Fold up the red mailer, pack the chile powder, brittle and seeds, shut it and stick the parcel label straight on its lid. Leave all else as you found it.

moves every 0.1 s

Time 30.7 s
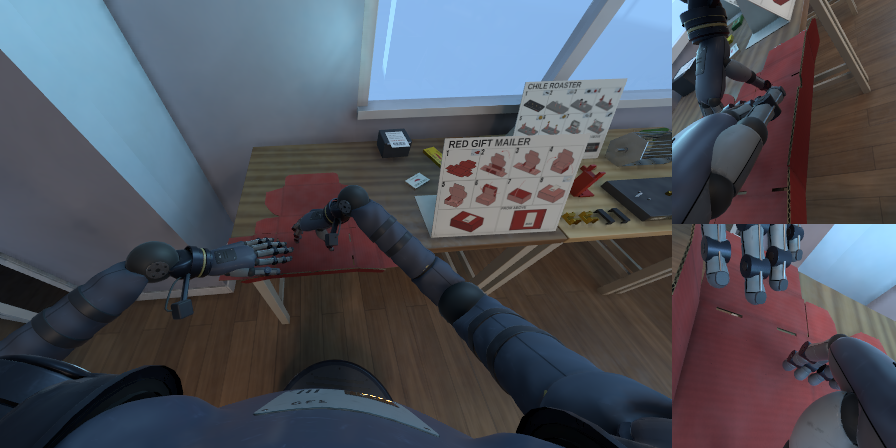C552 R482638343499600498406500534092t515493625i521600625m504600625r487601621l472600604e561610287 L446630313513599507414515451028t555396575i526359601m504346602r483355597l460377585e370589237 E505552

R502498494499518501500 L458502530501498499500e494490501
R502499494499519501500 L457502530500498499500e498496504
R501499494499519501500 L457502530500498500500
R501499495499519501500 L457503530501498500500
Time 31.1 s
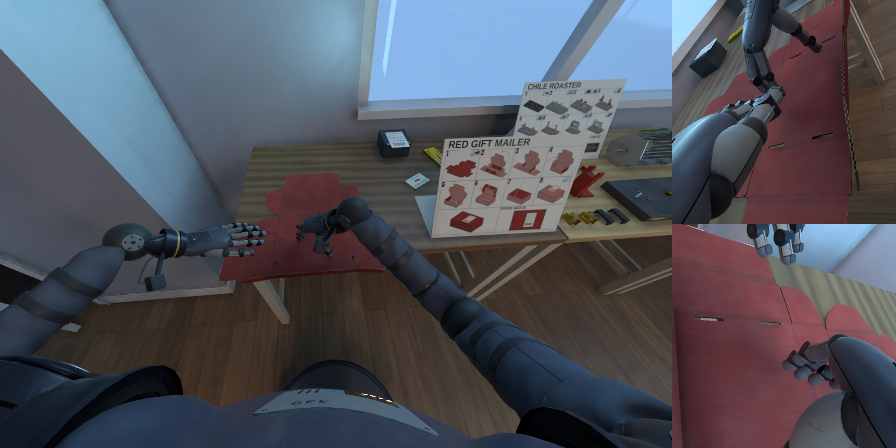C552 R483638340497600497419499559092t515493625i521600625m504600625r487601621l472600604e562614281 L427631326514599508416516448028t555396575i526359601m504346602r483355597l460377585e369586239 E505552

R501498495499519501500 L458503531501498500500
R502498494499518501500 L461504534502497500500
R502499494499518501500e501505494 L471508539503497501500
R502499494499519501500e503503497 L481513544504498502500
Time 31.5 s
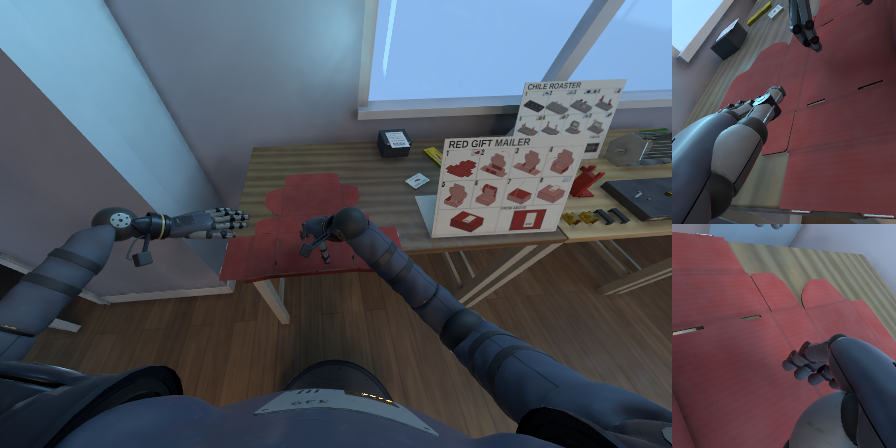C552 R484637338494600497439499579092t515493625i521600625m504600625r487601621l472600604e562618276 L413634342514598512418518446028t555396575i526359601m505346602r483355597l460377585e370588247 E505552

R503498495499519501500 L488515548505498503500
R502498495501517502500 L490515548506497503500
R503498498507511505500 L490515547506497503500
R506498500513506507500 L490516548507498503500
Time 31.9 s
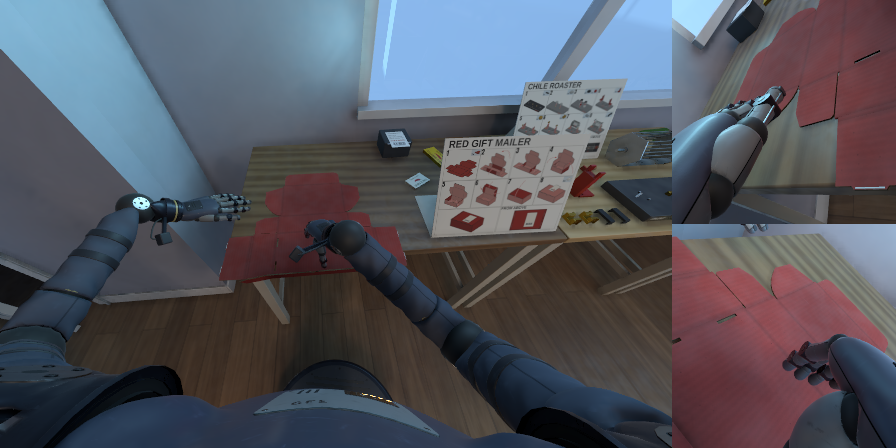C552 R485636337488599505457490590092t515493625i521600625m504600625r487601621l472600604e562621271 L408640363510598520419519445028t555396575i526359601m504346602r483355597l460377585e378596263 E505552

R508498502516502508500 L491516548507498504500
R507498503516500507500 L493516547506497504500
R504499502510500505500 L497520538505498503500
L502524527504499502500
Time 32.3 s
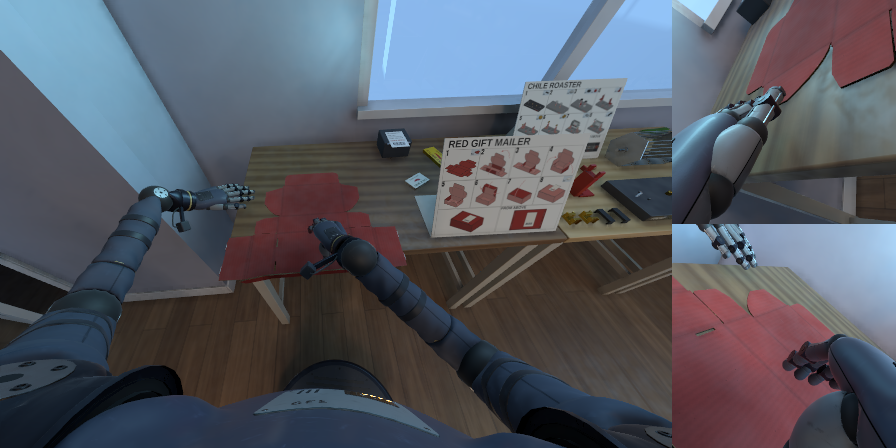C552 R486635338480595523460471587092t515493625i521600625m504600625r487601621l472600604e568624262 L405648381506596527419521444028t555396575i526359601m504346602r483355597l460377585e389599279 E505552

L505523514
L507518505
L506510501
hold
